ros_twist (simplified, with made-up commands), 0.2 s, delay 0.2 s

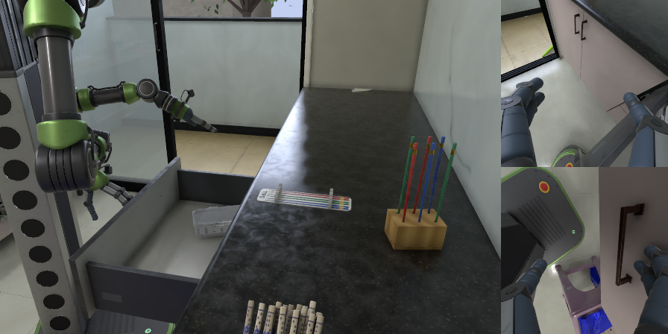R 88 -67 89, 31 -15 -94, 84 -41 34, 126, tips 0 -66 146, 12 87 137, -12 79 141. L 419 219 253, 70 32 -64, 42 -91 0, 119, tips 0 68 146, 12 -67 147, -12 -67 147. Base. Camera 299 -1199 727, 19 89 -42, 98 -21 -1

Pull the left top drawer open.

right_twist: {linear: {x: -0.031, y: 0.013, z: 0.084}, angular: {x: 0.00, y: 0.00, z: 0.00}}
right_gripper: {position: 0.115}
right_thumb: {thumb_x: 0.000, thumb_y: 0.000, thumb_z: 0.000}
right_index: {index_x: 0.000, index_y: -0.042, index_z: 0.011}
right_middle: {middle_x: 0.000, middle_y: 0.000, middle_z: 0.000}
left_twist: {linear: {x: 0.000, y: 0.000, z: 0.000}, angular: {x: 0.00, y: 0.00, z: 0.00}}
left_gripper: {position: 0.119}
left_thumb: {thumb_x: 0.000, thumb_y: 0.000, thumb_z: 0.000}
left_index: {index_x: 0.000, index_y: 0.000, index_z: 0.000}
left_middle: {middle_x: 0.000, middle_y: 0.000, middle_z: 0.000}
cmd_vel: {linear: {x: 0.000, y: 0.000}, angular: {z: 0.00}}
